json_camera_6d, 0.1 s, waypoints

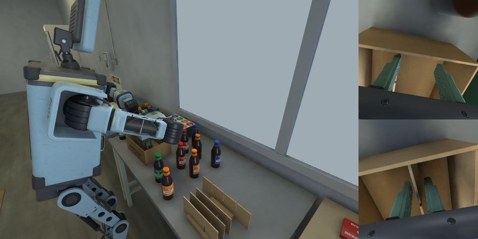R -186 186 1068, 4 91 42, -76 30 -57, 22. L -283 87 1199, 13 86 49, 75 -41 52, 56. Base. Camera 1444, -3 -91 -42
{"right": {"position": [-0.186, 0.186, 1.068], "rotation": [0.645, 0.300, -0.703, -0.763, 0.298, -0.573], "gripper": 0.022}, "left": {"position": [-0.283, 0.087, 1.199], "rotation": [-0.651, -0.299, 0.698, 0.747, -0.414, 0.519], "gripper": 0.056}, "base": [0.000, 0.000, 0.000]}

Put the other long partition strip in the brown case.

{"right": {"position": [-0.186, 0.184, 1.067], "rotation": [0.646, 0.300, -0.702, -0.763, 0.301, -0.573], "gripper": 0.022}, "left": {"position": [-0.284, 0.089, 1.200], "rotation": [-0.651, -0.298, 0.698, 0.746, -0.418, 0.518], "gripper": 0.056}, "base": [0.000, 0.000, 0.000]}
